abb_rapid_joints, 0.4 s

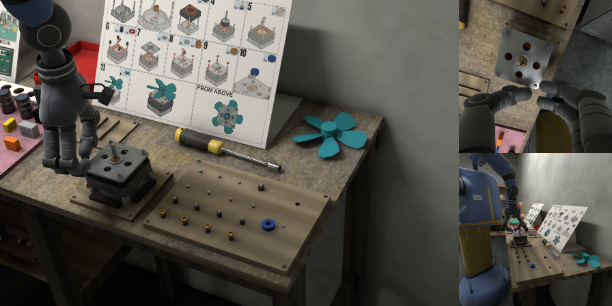R joints 125 16 -123 128 -54 14 -55, 553 -3 68, 0 0 -100, -31 -95 1, 9, tips 0 -17 159, 15 15 160, -15 13 159. Torso joints 575. Camera 787 -917 766, 2 79 -62, 99 -9 -7
MoveAbsJ [124.8,16.1,-122.5,128.1,-53.6,14.1,-55.3], vmax, fine, tool0;
g_MoveTo 8.9;
Set_thumb [0.0,-17.4,158.8];
Set_index [15.2,15.3,160.3];
Set_middle [-15.2,12.8,158.8];
Set_torso [574.9];

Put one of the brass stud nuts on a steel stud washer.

MoveAbsJ [125.1,16.2,-122.4,128.1,-53.8,14.5,-55.4], vmax, fine, tool0;
g_MoveTo 12.6;
Set_thumb [0.0,-17.8,158.7];
Set_index [15.2,15.8,160.3];
Set_middle [-15.2,15.8,159.3];
